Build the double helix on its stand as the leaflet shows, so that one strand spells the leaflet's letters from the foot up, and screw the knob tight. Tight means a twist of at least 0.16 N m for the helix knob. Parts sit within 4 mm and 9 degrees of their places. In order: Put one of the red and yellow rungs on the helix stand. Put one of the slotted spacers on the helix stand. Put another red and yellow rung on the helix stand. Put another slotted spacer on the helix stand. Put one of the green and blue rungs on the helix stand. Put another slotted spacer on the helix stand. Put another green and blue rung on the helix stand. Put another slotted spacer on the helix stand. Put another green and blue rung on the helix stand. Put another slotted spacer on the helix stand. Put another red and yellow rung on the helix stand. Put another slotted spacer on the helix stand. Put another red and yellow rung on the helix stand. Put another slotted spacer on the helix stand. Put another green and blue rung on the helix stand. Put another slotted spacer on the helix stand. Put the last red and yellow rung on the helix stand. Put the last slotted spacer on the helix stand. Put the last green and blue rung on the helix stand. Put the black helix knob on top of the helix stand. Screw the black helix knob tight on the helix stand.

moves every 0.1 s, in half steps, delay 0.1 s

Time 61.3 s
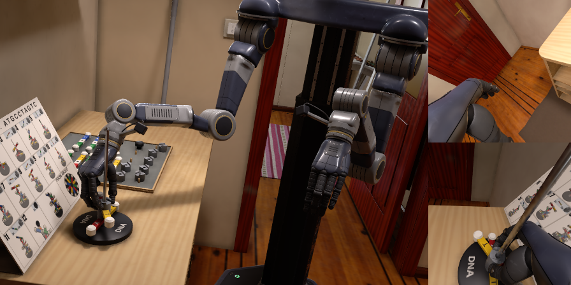C521 R450644511526594480439500420028t515524625i524567626m507568626r490543556l478542551e517607581 L574614489500600500541500591096t515512623i521394624m504394625r487393622l472396602e624615554

Rt500494500i500508500m500507500r500498504l500498504
Rt500496500r500499503l500499503
Rr500498507l501498506
Rr500499504l501499503
Rl500500502
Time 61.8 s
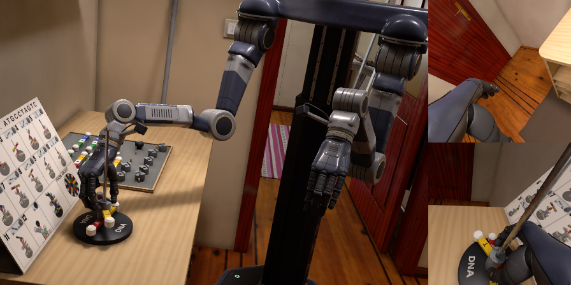C521 R450644511526594480439500420042t515518625i524575626m507575626r490541559l478540554e517607581 L574614489500600500541500591096t515512623i521394624m504394625r487393622l472396602e624615554

Rr500500502l500500502
Rr500500502
Rr500500502
Rr500500502l500500502
R500496503r500500502
R492486509
R481472520l501500501
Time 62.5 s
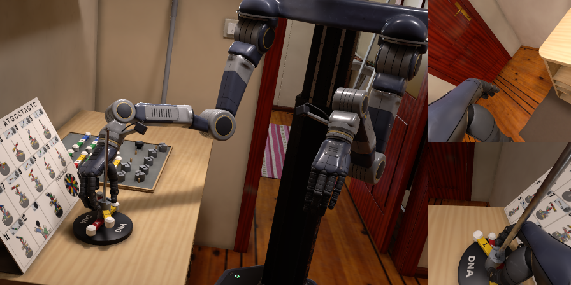C521 R450644511526594480439500420042t515518625i524575626m507576626r490540565l478539559e517607581 L574614489500600500541500591096t515512623i521394624m504394625r487393622l472396602e624615554

R468462538
R458458559
R459472586502506501500
R464490608503514503500
R468500616505520504500
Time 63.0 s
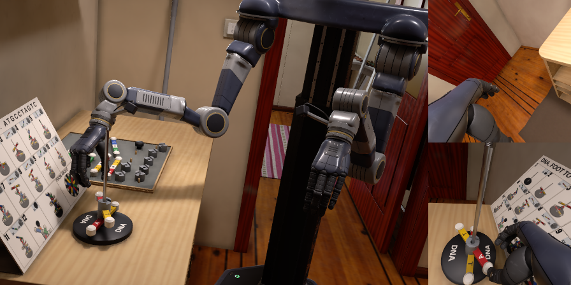C521 R439635528524595480437500423042t515518625i524575626m507576626r490540566l479539560e512606583 L574614489500600500541500591096t515512623i521394624m504394625r487393622l472396602e624615554

R468500616508526506500t500501500
R469500615508528506500
R469500615508530506500t500502500i500499500m500499500
R469500615508530506500t500506499i500497500m500496499r500500499l500500499
R469502615509528505500t500503500r499500500l500499500
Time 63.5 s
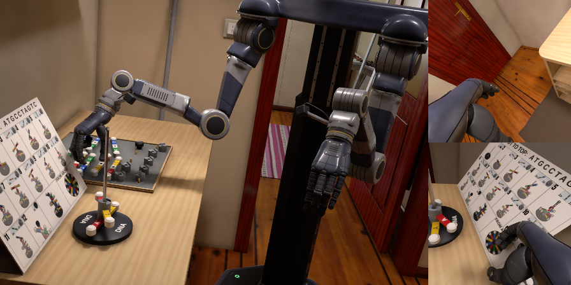C521 R430636561514597481419500442041t515519625i524575626m507575626r490540566l479539560e515611592 L574614489500600500541500591096t515512623i521394624m504394625r487393622l472396602e624615554

R469502615509528505500t500505499r500500499
R468500616510530506500t500501500i500497500m500498500r500500501
R466500615512530505500t500504500r501500500l500500499
R468500614510530503500t500501500i500497500m500498500l500501500
R469500612510530503500t500503500
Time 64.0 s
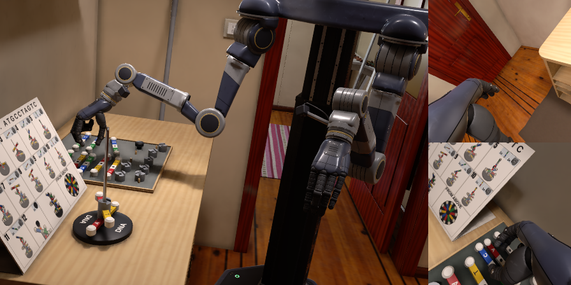C521 R421636590505599486407500464032t515524624i524571625m507571625r490540566l479539560e513612597 L574614489500600500541500591096t515512623i521394624m504394625r487393622l472396602e624615554

R468500614510530503500t500501500i500498500m500497500r499500500e471488504
R468500614510528503500t500503500i500498500m500499500
R468500614512528502500t500501500i500497500m500498500
R469500615510528501500t500502500
R469500612509526502500t500507498i500496499m500496499r500500498l500500498
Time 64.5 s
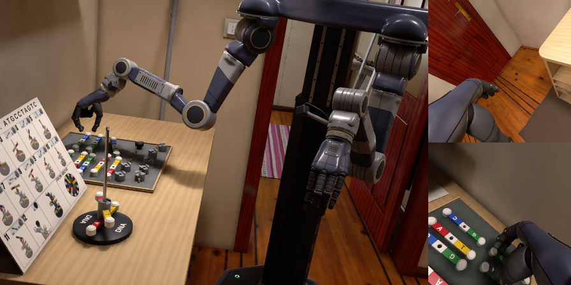C521 R410637625501600496400500495025t515527624i524567625m507568625r490540566l478540560e504608600 L574614489500600500541500591096t515512623i521394624m504394625r487393622l472396602e624615554

R470508605507518501500t500501500i500499500m499500500r501500500l500499500
R473516595504510501500t500505499i500497499m500498499r500500499l501500499
R479520571t500498501i500501500m500501501r500500501l501500501
R487520544t500497501i500501500m500499501
R495510519
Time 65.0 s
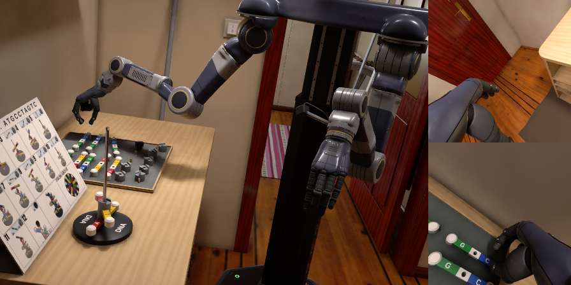C521 R403641650500600499400501507019t515532623i524564625m506566624r490540565l479539559e492602608 L574614489500600500541500591096t515512623i521394624m504394625r487393622l472396602e624615554

hold
hold
hold
R501516498
R500532497
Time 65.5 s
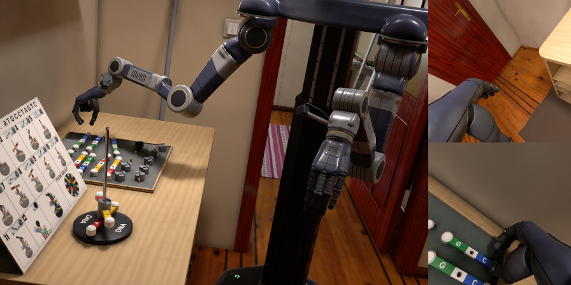C521 R402643652500600500400500507023t515528624i524566625m506566625r490540566l479539560e491601610 L574614489500600500541500591096t515512623i521394624m504394625r487393622l472396602e624615554

R501542496
R503542497
R503536500
R502528501
R503524500
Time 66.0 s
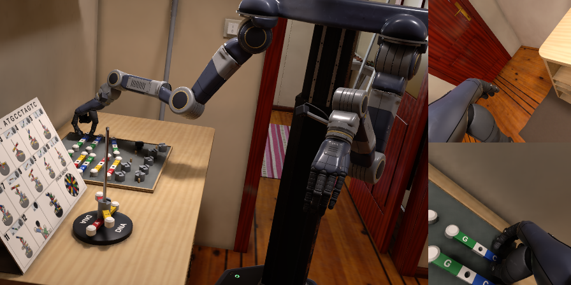C521 R402654651500600500400500507023t515528624i524566625m506566625r490540566l479539560e493602610 L574614489500600500541500591096t515512623i521394624m504394625r487393622l472396602e624615554

R503518500
R502508501
hold
R501498498
Rt500505500i500497500m500495500
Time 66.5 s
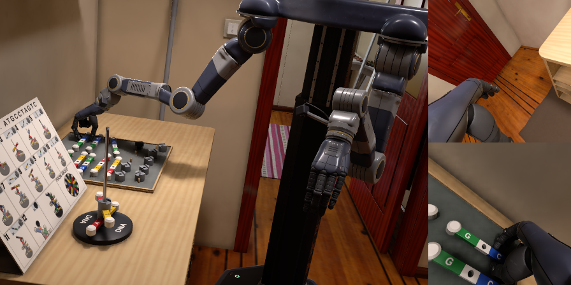C521 R402658651500600500400500507023t515528624i524566625m506566625r490540566l479539560e493603611 L574614489500600500541500591096t515512623i521394624m504394625r487393622l472396602e624615554

Ri500496500
Rt500505500i500496500m500494500
Rt500505500i500496500m500494500
Rt500500499i500496501m500499500
Rt500500499i500496500m500500499
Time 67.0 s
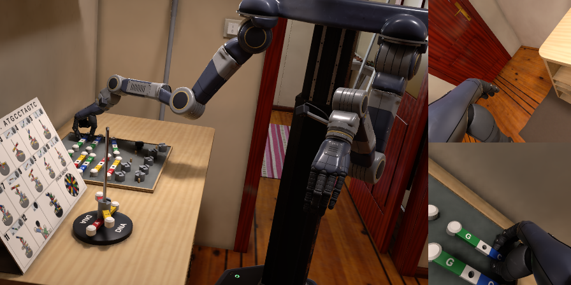C521 R402658651500600500400500507014t515532625i524561625m506560626r490540566l479539560e493603611 L574614489500600500541500591096t515512623i521394624m504394625r487393622l472396602e624615554

Rt500504499i500499500m500497499
Rt501514497i499496498m500492497r500500499l500500499
Rt502523493i498493497m499488496r500500497l500500497
R502494501t503528489i498489495m499486493
R502476501i498488495r500500497
